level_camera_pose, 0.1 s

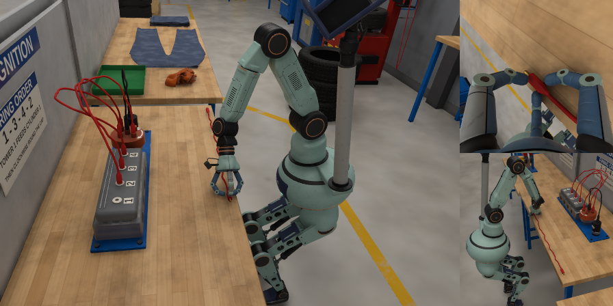R 47 823 995, 10 79 -60, -13 61 78, 29, tips 0 -23 133, 20 12 132, -19 12 132. Base. Camera 834, 3 54 84, 100 -6 0
R512706499510579440487561578029t500500500i500500500m500500500 B500500500

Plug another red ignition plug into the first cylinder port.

R512706499510579440487561578023t500505500i496498501m504497501
